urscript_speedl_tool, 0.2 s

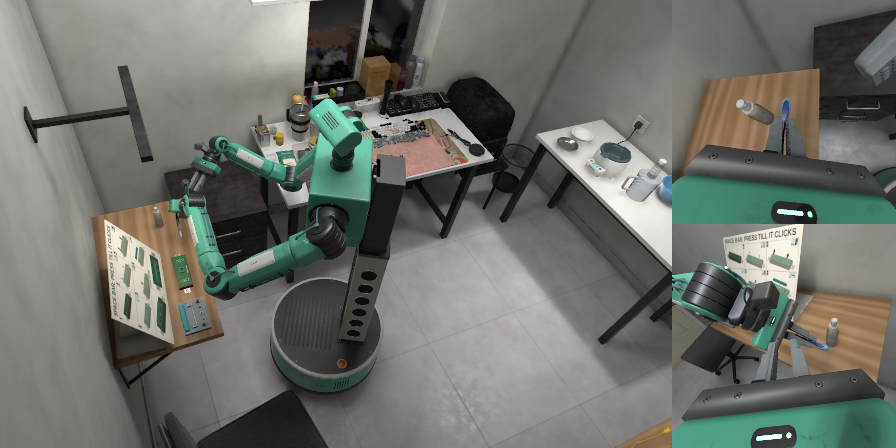R -424 1452 1411, -41 48 -78, -86 9 50, 19. L -498 1551 1372, -51 73 46, 86 40 32, 7. Base. Camera 2459, 8 75 66, 99 -11 0

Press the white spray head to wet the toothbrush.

speedl(in_tool([-0.065, 0.228, 0.088, -0.35, -0.37, 0.01]), a=5) # right
rq_move(237) # right
speedl(in_tool([0.000, 0.002, -0.003, 0.03, 0.00, 0.03]), a=5) # left
rq_move(255) # left
set_base([0.000, 0.000, 0.00])
